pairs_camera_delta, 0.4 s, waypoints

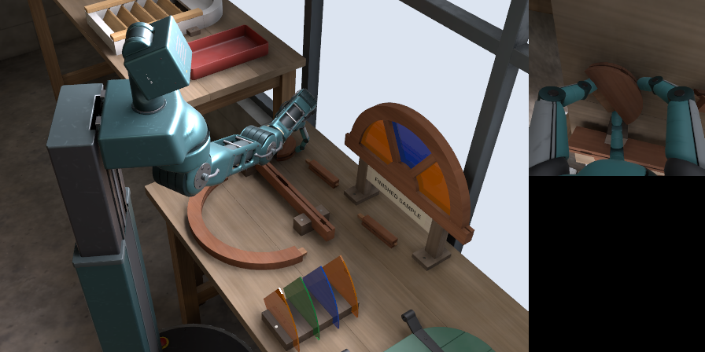R 68 -102 2048, -13 71 69, 26 70 -67, 65, tips 0 -40 152, 37 21 152, -34 20 152. Base. Camera 1329, -1 -74 -67

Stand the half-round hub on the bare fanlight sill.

position x=+2 y=-17 z=-25 rotation rx=+1.0 ry=+2.2 rz=-7.5 grip=-18 thumb thumb_x=+0 thumb_y=+4 thumb_z=-1 index index_x=-9 index_y=-5 index_z=-2 middle middle_x=+6 middle_y=-3 middle_z=-1 | base forward=+0 left=+0 turn_left=+0.0
